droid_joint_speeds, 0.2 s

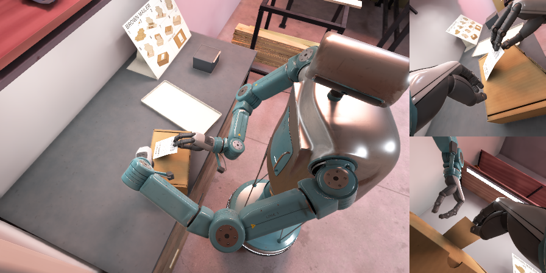R joints 45 9 -83 97 -68 -79 89, 520 43 140, 94 5 -35, 34 4 94, 0, tips 16 42 123, 21 52 124, 4 52 125. L joints 73 27 -50 65 87 -75 -44, 603 143 127, 1 -8 -100, -33 94 -7, 12, tips 15 -33 124, 21 -60 126, 4 -60 126. Torso joints 317. Base. Camera 397 540 957, 2 -56 -83, -99 -12 5

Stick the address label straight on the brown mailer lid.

[-0.11, 0.00, -0.08, -0.11, -0.15, -0.03, 0.14, 1.00, 0.000, 0.000, 0.000, 0.000, 0.000, 0.000, 0.000, 0.000, 0.000, 0.00, -0.20, -0.07, 0.05, -0.15, 0.10, 0.23, 0.88, 0.000, 0.000, 0.000, 0.000, 0.000, 0.000, 0.000, 0.000, 0.000, 0.000, 0.000, 0.000, 0.00]
